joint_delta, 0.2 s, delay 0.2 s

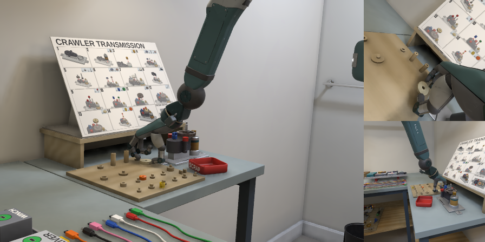R joints 2 74 87 -19 4, 673 -6 11, 4 4 -100, 100 -9 3, 23, tips 16 20 107, 17 73 108, 6 44 74. Torso joints 852. Base. Camera 125 1036 336, 39 -91 -17, -92 -40 5

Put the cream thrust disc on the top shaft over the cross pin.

R500500500500500490t501506500i501491500m500500500 B500500500
